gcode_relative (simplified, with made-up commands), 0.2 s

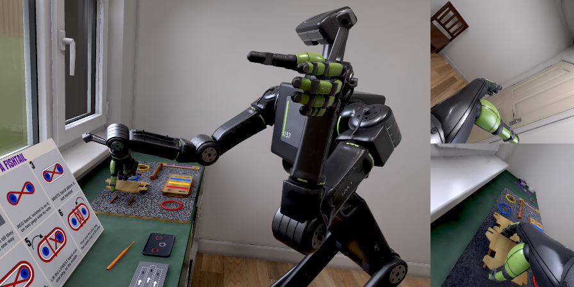R 579 -306 70, 8 -4 -100, -43 -90 0, 78, tips 15 1 125, 24 93 125, 6 94 125, -10 41 57, -21 41 52. L 456 422 517, 100 6 6, 5 -99 13, 96, tips 15 12 123, 21 -106 124, 4 -106 125, -13 -107 122, -28 -104 102. Base. Camera 690 810 515, -37 -90 -24, -93 35 10

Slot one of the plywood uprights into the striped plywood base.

T1 G91 G1 X0.1 Y-0.3 Z0.9 A0.0 B0.0 C0.0 S63.2
T1 M100 (ring) -0.9 1.2 -1.2
T1 M100 (little) -0.2 1.0 -0.8
